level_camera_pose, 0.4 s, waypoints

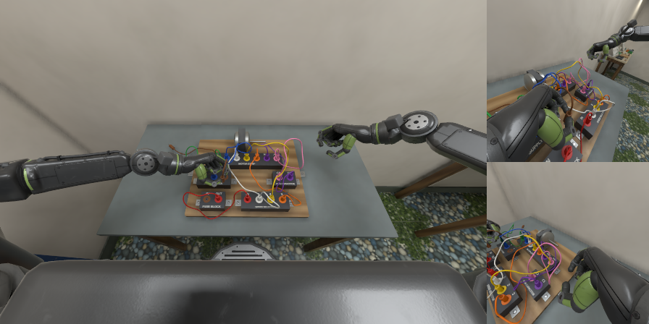R 263 435 336, -54 80 -25, -40 1 92, 12, tips 17 28 106, 17 66 108, 6 44 74, -10 41 66, -21 39 60. L -61 465 245, 65 66 -38, -54 3 -84, 2, tips 18 -34 107, 18 -57 109, 7 -45 63, -10 -44 55, -22 -42 50. Base. Head 0 56. Camera 587, 0 83 56, 100 0 0
R566609334446580475460501592012t500500500i500500500m500500500r500500500l500500500 L485616311565566462446503416002t500500500i500500500m500500500r500500500l500500500 B500500500 E500500

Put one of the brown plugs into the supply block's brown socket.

Rt499499500i499500500 L485620321569562462449504414000t501485492i503514492l501501500 E500499
